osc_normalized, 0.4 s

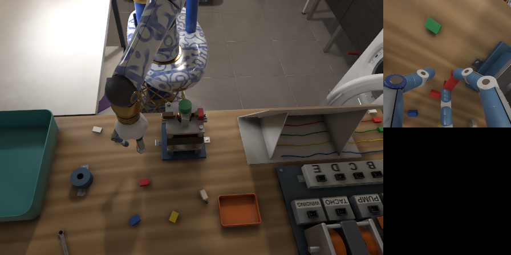R 501 -162 84, 0 0 -100, 14 99 0, 33, tips 0 -31 147, 19 9 148, -20 9 149. Camera 891 -121 789, -50 17 -85, 24 97 6

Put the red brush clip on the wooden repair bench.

[0.001, -0.004, -0.299, 0.000, 0.000, 0.000, 0.73, 0.000, 0.000, 0.000, 0.000, 0.000, 0.000, 0.000, 0.000, 0.000]
